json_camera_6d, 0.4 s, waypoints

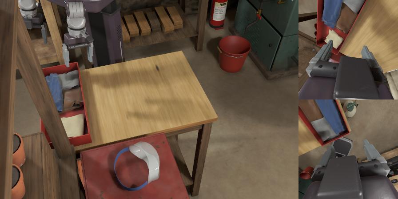R -530 -273 1424, -6 79 61, -100 -2 -7, 91. L -300 -165 1316, -8 80 59, 85 -26 47, 92. Base. Camera 1874, -3 -68 -74
{"right": {"position": [-0.530, -0.273, 1.424], "rotation": [0.037, 0.614, -0.788, -0.997, -0.025, -0.066], "gripper": 0.091}, "left": {"position": [-0.300, -0.165, 1.316], "rotation": [-0.528, -0.535, 0.660, 0.846, -0.258, 0.467], "gripper": 0.092}, "base": [0.000, 0.000, 0.000]}

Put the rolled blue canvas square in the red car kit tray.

{"done": true}
